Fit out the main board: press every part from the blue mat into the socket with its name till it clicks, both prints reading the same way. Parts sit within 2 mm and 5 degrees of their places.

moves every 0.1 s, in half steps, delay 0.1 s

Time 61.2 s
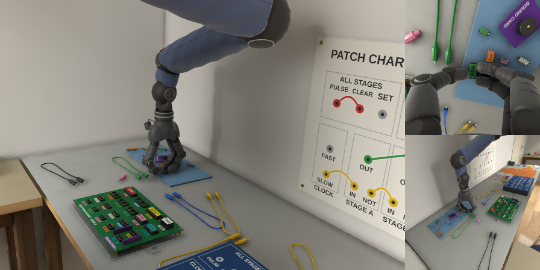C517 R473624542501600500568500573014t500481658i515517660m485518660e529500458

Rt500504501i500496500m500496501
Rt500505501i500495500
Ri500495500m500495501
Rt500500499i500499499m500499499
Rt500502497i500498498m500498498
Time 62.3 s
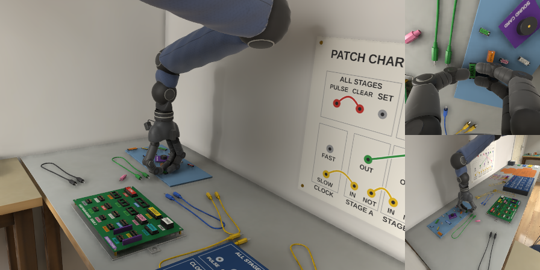C517 R473624542500600500568500573009t500484659i515515660m485515660e529500458

R498476498500498500500t500509494i500492496m500493496
R494472486500484500500
R491474470500466500500t500510494m500492496
R488476448500440500500e523478479
R484476429500416500500e529472471
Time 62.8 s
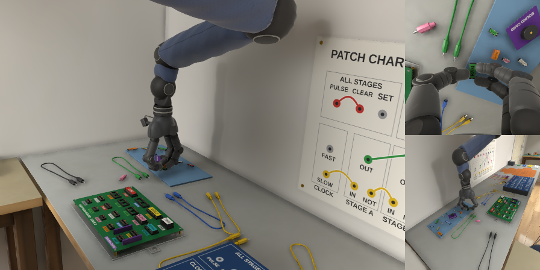C517 R472619538500600501553499585009t500484659i515515660m485515660e532497456

R483476417498404500500e531470467
R481478415498398500500e529476465
R481484415498398500500e527480465
R481488413498396500500e525478467
R479492413498396500500
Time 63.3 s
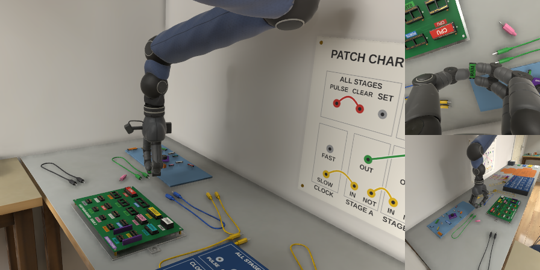C517 R468614516501600501465499594009t500484659i515515660m485515660e540490447

R481494413498398500500
R481496413498396500500e521488467
R481500413498396500500
R481504415498398500500
R481508413498398500500e519498467
